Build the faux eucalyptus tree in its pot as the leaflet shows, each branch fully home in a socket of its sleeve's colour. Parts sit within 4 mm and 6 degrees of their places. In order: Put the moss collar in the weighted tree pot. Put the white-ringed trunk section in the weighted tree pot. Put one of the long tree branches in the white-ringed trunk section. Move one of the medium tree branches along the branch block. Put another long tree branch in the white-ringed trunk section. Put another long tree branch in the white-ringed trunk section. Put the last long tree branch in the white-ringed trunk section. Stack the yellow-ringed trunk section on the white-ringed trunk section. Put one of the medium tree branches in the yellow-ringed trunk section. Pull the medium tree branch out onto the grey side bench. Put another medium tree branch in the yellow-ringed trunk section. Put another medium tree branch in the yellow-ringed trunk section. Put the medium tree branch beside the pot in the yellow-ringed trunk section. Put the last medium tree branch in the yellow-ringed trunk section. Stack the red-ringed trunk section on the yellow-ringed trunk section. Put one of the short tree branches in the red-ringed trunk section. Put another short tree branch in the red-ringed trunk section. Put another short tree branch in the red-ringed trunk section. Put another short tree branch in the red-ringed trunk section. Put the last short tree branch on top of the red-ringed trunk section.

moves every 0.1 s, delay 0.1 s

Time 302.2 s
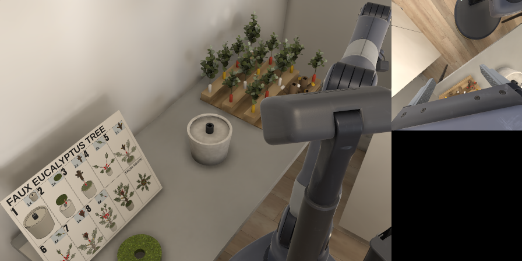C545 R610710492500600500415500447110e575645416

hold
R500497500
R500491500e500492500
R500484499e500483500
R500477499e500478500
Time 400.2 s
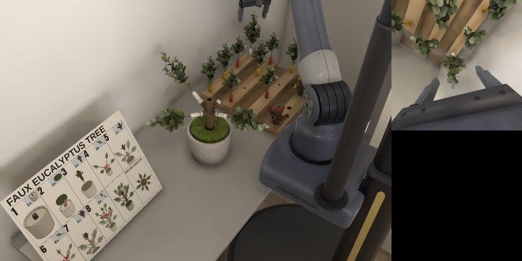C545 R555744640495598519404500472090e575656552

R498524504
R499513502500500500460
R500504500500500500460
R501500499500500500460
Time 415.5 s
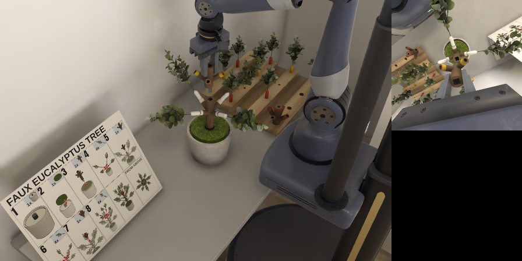C545 R509710513500600501424501434026e581618483

hold
hold
hold
hold
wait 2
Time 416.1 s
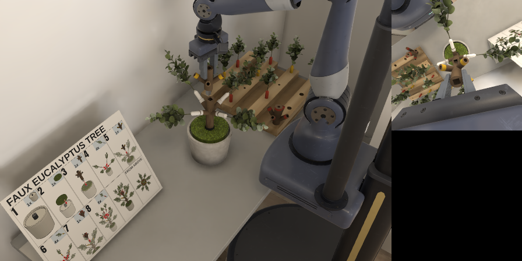C545 R509710512500600501425501434026e581618483

R501499501
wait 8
R502500500
R503501498500501501500
R504502497500502501500
R504502497499503501500
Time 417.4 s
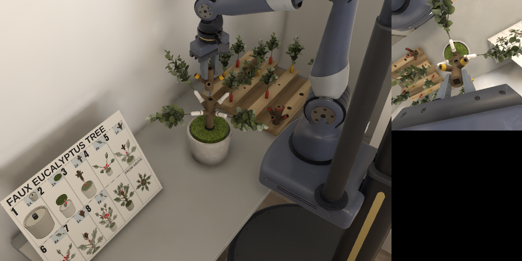C545 R510711511500600501424500435026e582618482

R503502497
R503502497500502500500
R502502498
R501503500
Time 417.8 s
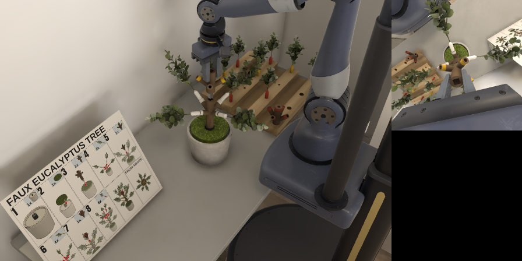C545 R511712510499600501422500437026e582617482

R500503501
R500503501
R500503501
R501503501
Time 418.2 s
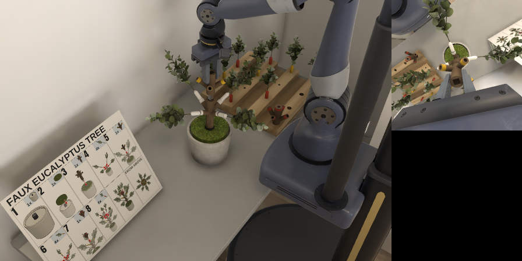C545 R511713510499600500422500437026e581618482

R501503501
R501504500
R501505500
R501506500
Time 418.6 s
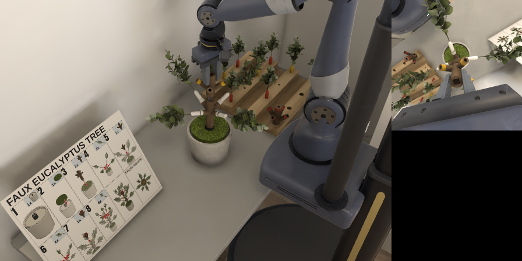C545 R511715510499600501422500437026e581618483

R500506500
R500505500
R501505500
R501505500
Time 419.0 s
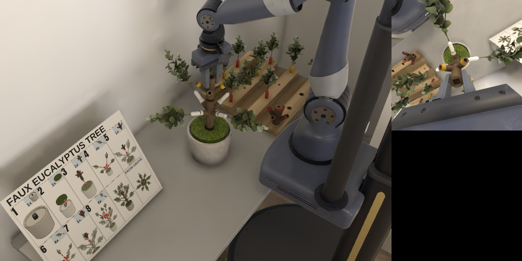C545 R511718510499600501422500437026e580618483

R501504500
R501504500
R501503500
R500503501
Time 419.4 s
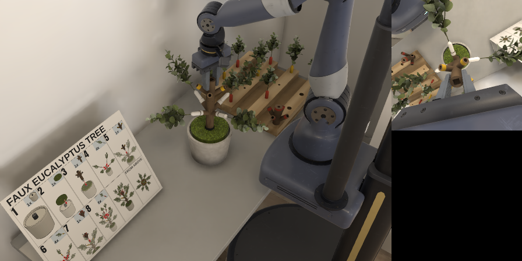C545 R511720510499600501422500437026e579618483

R500504500
R500500500
R501499500
hold
hold
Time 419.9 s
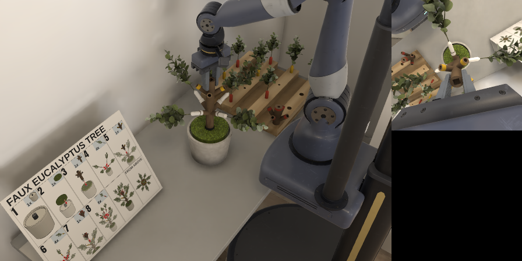C545 R511720511499600501422500437026e578618484

hold
hold
R501500500500500500522
hold
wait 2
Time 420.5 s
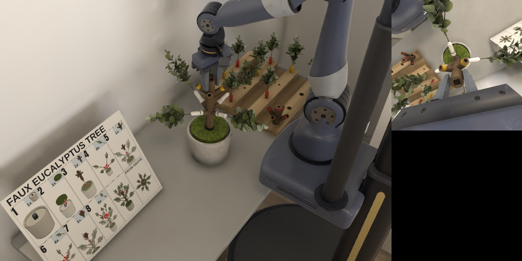C545 R511720510499600501422500437036e578618484

hold
R500495500
R500488500500500500540
R500478506499497501540
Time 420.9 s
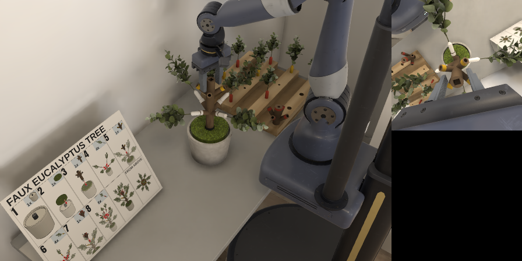C545 R511718510499600501422500437048e580618483

R498467516499493502538
R495475532498486503500
R490496549498478504500
R488516559498474505500
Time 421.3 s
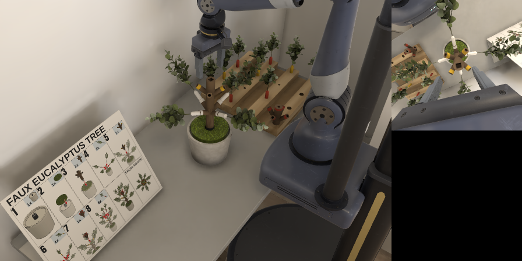C545 R509708520496600498433496426084e578618486

R491525564499474507500
R497529563501476507500
R502531563503476507500
R507532562504477508500
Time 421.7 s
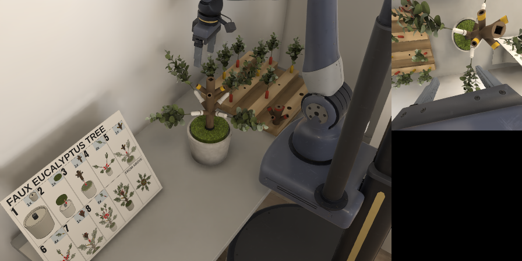C545 R506717543489599494462490408090e569622497

R513532561505479507500
R516530556506482506500
R518528549506484505500
R517522537505487504500
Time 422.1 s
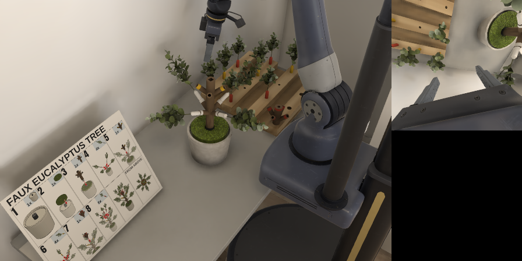C545 R512732572480598496496495400090e564630518

R513516527504491503500
R508509515503495502500
R505505507
R503502502501499500500
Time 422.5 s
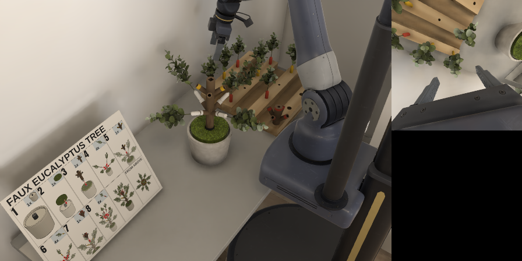C545 R516738582477597498509499400090e565633524

R501500500
hold
hold
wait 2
R500499499
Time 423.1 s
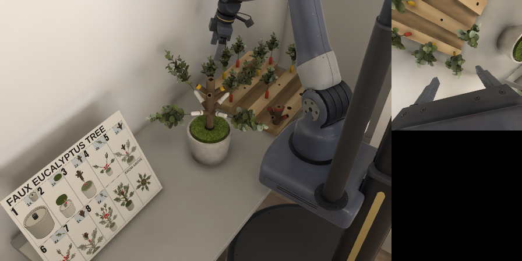C545 R517739582477597498509500400090e565633524

hold
hold
R501500499
R499506499
R496515499
